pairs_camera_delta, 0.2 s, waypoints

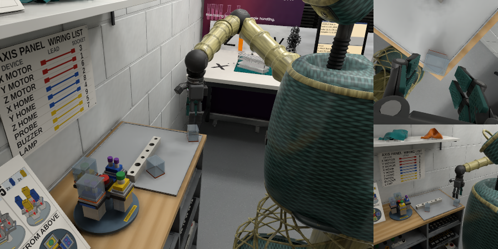R 29 -35 1197, -3 88 48, -13 -48 87, 67. Camera 653, 3 -88 -48

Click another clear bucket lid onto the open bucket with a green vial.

position x=+0 y=+7 z=+4 rotation rx=+0.0 ry=+0.0 rz=-0.1
